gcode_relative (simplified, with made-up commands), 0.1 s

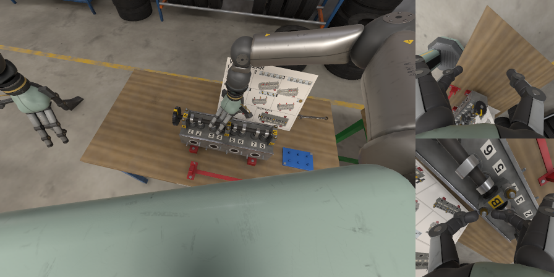R 497 -156 186, -1 0 -100, -57 82 0, 20, tips 0 -20 129, 23 101 130, 0 18 131, -23 99 133. L 490 453 315, 0 1 -100, 99 16 0, 83, tips 0 52 145, 23 -102 130, 0 -49 146, -23 -102 129. Base. Camera 117 -7 785, 44 -6 -90, -13 -99 0

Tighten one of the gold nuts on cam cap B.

T1 G91 G1 X-0.1 Y-0.9 Z1.1 A0.0 B0.1 C3.9 S20.6
T1 M100 (index) 0.0 0.7 -0.9
T2 G91 G1 X0.0 Y0.0 Z0.0 A0.0 B0.0 C0.0 S83.9
